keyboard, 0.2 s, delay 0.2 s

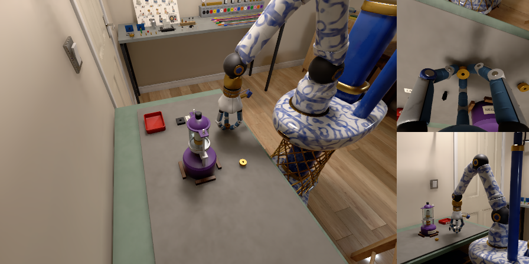R 106 521 570, -1 100 0, 5 0 -100, 20, tips 0 -18 146, 16 9 146, -15 9 146. Base. Camera 567, -2 70 71, 100 2 0

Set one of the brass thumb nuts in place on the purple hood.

> a14 r43 s14 q2 x15 thumb 0 2 -2 index -4 -1 -2 middle 3 -3 -2
